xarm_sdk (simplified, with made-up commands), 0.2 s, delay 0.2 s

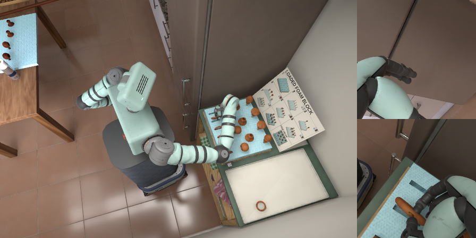R 453 -105 939, -31 -38 -87, 20 87 -45, 0, tips 15 29 91, 16 46 92, 5 37 56. L 83 384 692, 17 29 -94, -98 8 -16, 81, tips 13 10 103, 18 -89 104, 3 -90 105. Base. Camera 22 -555 2216, 15 39 -91, 90 -43 -3
right.set_servo_cartesian([452.9, -105.1, 939.5, -152.5, -11.2, 161.1])
right.set_gripper_position(1)
right.move_thumb(14.9, 28.7, 90.5)
right.move_index(16.0, 45.9, 91.8)
right.move_middle(5.1, 36.8, 55.8)
left.set_servo_cartesian([83.3, 384.1, 692.1, -170.6, 17.2, -91.5])
left.set_gripper_position(850)
left.move_thumb(12.8, 10.3, 103.3)
left.move_index(17.8, -89.0, 104.3)
left.move_middle(3.4, -89.5, 105.2)
base.move(0.0, 0.0, 0.0)

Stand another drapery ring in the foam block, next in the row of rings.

right.set_servo_cartesian([460.2, -104.2, 930.7, -138.4, -11.3, 165.0])
right.set_gripper_position(3)
right.move_thumb(14.6, 32.2, 89.3)
right.move_index(15.6, 42.6, 90.8)
right.move_middle(5.1, 36.8, 56.5)
left.set_servo_cartesian([83.4, 384.6, 691.8, -170.5, 17.2, -91.5])
